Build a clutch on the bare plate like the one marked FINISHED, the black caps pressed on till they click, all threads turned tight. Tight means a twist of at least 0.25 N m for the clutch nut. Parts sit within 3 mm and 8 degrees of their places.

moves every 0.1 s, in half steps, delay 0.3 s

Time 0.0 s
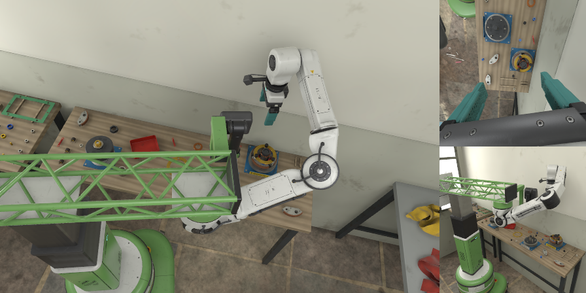C556 R563715431500600500491500600094e590689359

hold
B495500501
B483499505
R496498500 B467498510
B455497513
B448497514
B448497515
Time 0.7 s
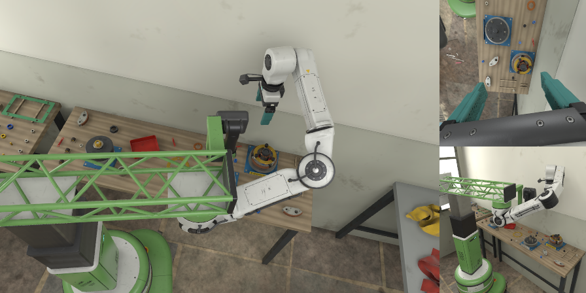C556 R555715432500600500490500599094e583689361

B453497514
B464498511
B480499506
hold
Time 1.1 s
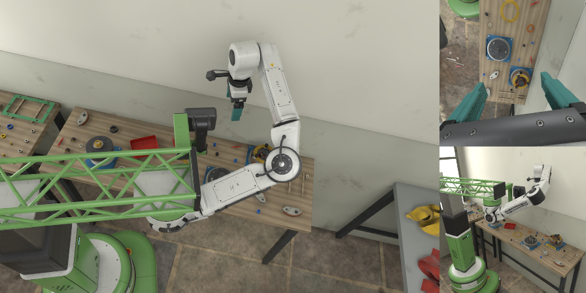C556 R528715434500600500485500599094e560689364

hold
hold
hold
hold
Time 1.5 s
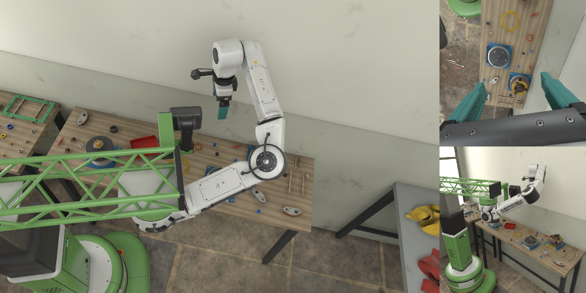C556 R523715434500600500485500599094e555689365

hold
R500494500
R500482500e500482500
R498466500e500464500
R498456500e502456500
